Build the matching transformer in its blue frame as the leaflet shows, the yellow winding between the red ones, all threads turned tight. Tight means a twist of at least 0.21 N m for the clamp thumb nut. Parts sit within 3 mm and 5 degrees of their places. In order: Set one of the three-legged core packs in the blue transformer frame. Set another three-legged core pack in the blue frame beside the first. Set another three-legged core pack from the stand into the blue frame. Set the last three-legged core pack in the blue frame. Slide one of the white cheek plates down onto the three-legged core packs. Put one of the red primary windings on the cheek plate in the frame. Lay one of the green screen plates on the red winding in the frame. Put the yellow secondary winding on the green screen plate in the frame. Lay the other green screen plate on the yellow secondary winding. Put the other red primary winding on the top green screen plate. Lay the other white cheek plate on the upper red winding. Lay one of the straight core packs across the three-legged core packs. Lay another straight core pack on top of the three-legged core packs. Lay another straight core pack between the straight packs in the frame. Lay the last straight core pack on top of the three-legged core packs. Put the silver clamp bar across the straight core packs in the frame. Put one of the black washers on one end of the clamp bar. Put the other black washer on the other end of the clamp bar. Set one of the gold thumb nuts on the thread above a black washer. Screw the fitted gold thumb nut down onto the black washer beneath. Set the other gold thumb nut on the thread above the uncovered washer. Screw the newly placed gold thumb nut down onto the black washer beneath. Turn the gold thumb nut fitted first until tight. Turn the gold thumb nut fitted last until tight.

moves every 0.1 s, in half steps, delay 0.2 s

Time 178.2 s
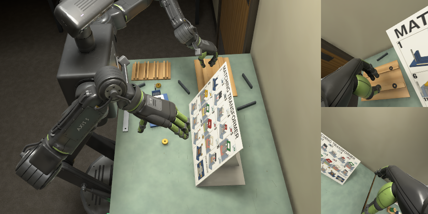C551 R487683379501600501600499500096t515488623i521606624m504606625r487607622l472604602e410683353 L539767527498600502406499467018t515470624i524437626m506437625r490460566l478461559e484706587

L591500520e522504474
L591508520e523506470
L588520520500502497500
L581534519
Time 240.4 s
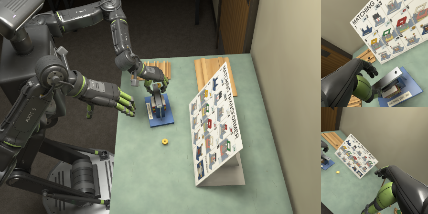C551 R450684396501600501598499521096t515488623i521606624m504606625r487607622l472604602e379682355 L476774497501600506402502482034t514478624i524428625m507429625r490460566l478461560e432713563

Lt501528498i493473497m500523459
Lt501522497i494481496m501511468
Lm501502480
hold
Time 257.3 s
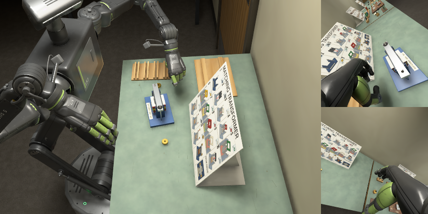C551 R440683380501600501598499480096t515488623i521606624m504606625r487607622l472604602e359683369 L497782520497600500472499596017t517476607i517430608m506457574r490460566l478461559e456721609

L592518538501492498500
L599516516501492498500
L602514498501492498500
L604512486501492498500
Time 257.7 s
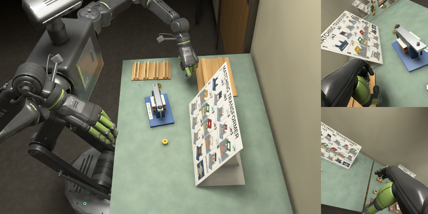C551 R440683380501600500598499480096t515488623i521606624m504606625r487607622l472604602e359683369 L515786531498600500466499594017t517476607i517430608m506457574r490460566l478461560e460722605

L601514480501492498500
L603514478500492497500e559514427
L600518481500492497500e557514420
L596526483500492497500
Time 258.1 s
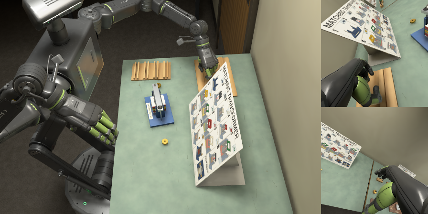C551 R440683380501600500598499480096t515488623i521606624m504606625r487607622l472604602e359683369 L537790528498600501461499592017t517476607i517430608m506457574r490460566l478461560e473727591

L586544483501492498500
L560542488
L526524495
hold
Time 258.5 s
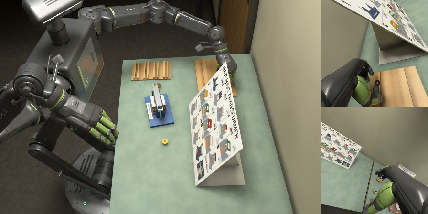C551 R440683380501600500598499480096t515488623i521606624m504606625r487607622l472604602e359683369 L557797524498600500456499590017t517476607i517430608m506457574r490460566l478461560e482732572

L498496503500498497500
hold
hold
L499514502
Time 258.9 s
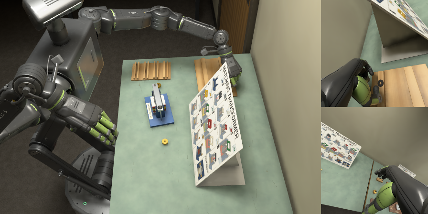C551 R440683380501600501598499480096t515488623i521606624m504606625r487607622l472604602e359683369 L559798524499600501455499589017t517476607i517430608m506457574r490460566l478461560e482733571

L499530502
L499536502
L499528502
L498522503
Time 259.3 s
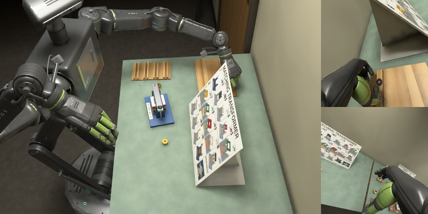C551 R440683380501600501598499480096t515488623i521606624m504606625r487607622l472604602e359683369 L558803524499600501455499589017t517476607i517430608m506457574r490460566l478461560e482736569

L499514502
L499506502
hold
Lt501494500i500506501
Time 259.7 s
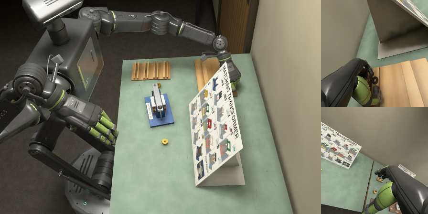C551 R440683380501600501598499480096t515488623i521606624m504606625r487607622l472604602e359683369 L559807524499600500455499589017t517476607i517431607m506457574r490460566l478461560e482738567

Li500501500
Lt500496499i500503499m500500499r500500499l501500499
Lt501495498i501504498m500500497r500500497l501500497
L498502503t500496498i501505498
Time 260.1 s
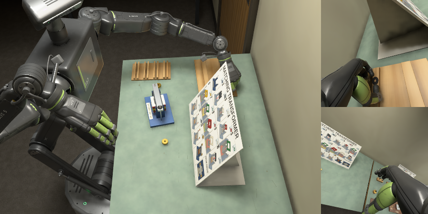C551 R440683380501600501598499480096t515488623i521606624m504606625r487607622l472604602e359683369 L559807524499600500455499589011t517471607i517434607m506457574r490460566l478461559e482738567

Lm500500497r500500497
Lt500497499i500504499m500500497r500500497l500500498
Lm500500497l500500498
Lt501496499m500500497r500500497l501499498
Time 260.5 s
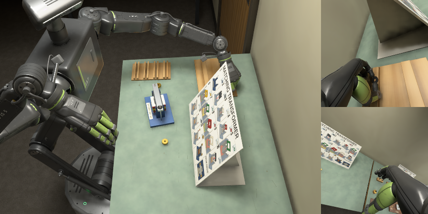C551 R440683380501600501598499480096t515488623i521606624m504606625r487607622l472604602e359683369 L559807524499600501455499589007t517469605i518436606m506457570r490460563l479461557e482738567

Lt501495499i501505499m500500497r500500497l501499498
Lm500500497l500499498
L499498502m500500497r499499497l500500498
L499494502t500494498l500500498
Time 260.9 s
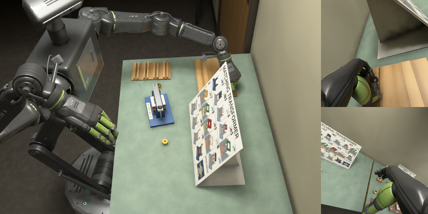C551 R440683380501600501598499480096t515488623i521606624m504606625r487607622l472604602e359683369 L559807524499600500455499589007t518468606i518437606m506457566r491460559l479460554e482738567

L499488502
L498478503i500506498m500499499r500499499l500499499
L498466503
L499460502
